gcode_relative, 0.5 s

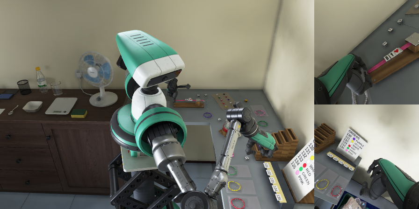R 389 -320 317, 1 1 -100, 97 -26 0, 17, tips 17 24 106, 17 69 108, 6 43 74, -10 40 66, -21 39 60. L 291 584 38, -3 2 -100, -27 -96 -1, 5, tips 18 -32 106, 18 -60 108, 7 -44 64, -10 -42 57, -22 -41 52. Base. Camera -112 -980 1022, 15 83 -53, 98 -19 -3

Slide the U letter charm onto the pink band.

T2 G91 G1 X24.5 Y-6.4 Z0.3 A0.0 B0.0 C0.0 S1.1
